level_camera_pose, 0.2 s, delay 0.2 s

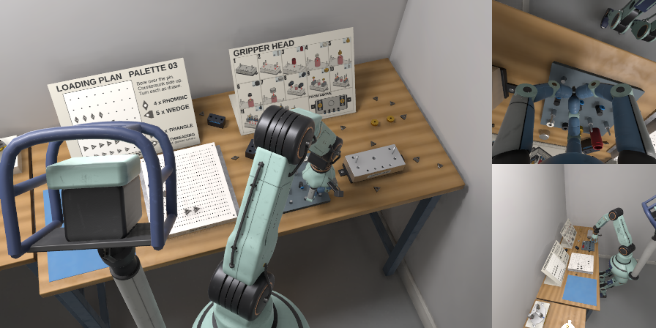R 207 1358 810, 1 100 1, -100 1 -6, 7, tips 0 -12 132, 10 6 132, -10 5 132. Base. Camera 1409, 0 83 56, 100 1 0
R552840453501600501400501494007t500500500i500500500m500500500 B500500500

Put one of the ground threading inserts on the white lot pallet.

R522839446500600500403500525000t500503498i495497497m505497496
